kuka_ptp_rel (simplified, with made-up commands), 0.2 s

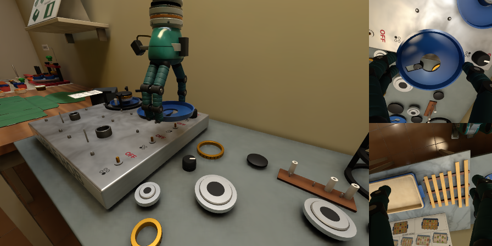R joints -15 89 57 125 -69 116 125, 237 -435 274, 0 0 -100, 0 100 0, 126, tips 0 -75 146, 12 74 147, -12 74 147. L joints 86 90 -79 123 -84 77 72, 374 314 130, 0 0 -100, 94 33 0, 104, tips 0 62 146, 12 -60 147, -12 -60 147. Torso joints 475. Base. Head 45 26. Camera 173 65 238, 63 64 -44, 71 -71 0

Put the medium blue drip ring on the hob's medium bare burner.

L: PTP_REL {A1 -2.78, A2 9.56, A3 0.32, A4 5.25, A5 0.89, A6 -2.56, A7 -11.66}
L: GRIP(89.3)
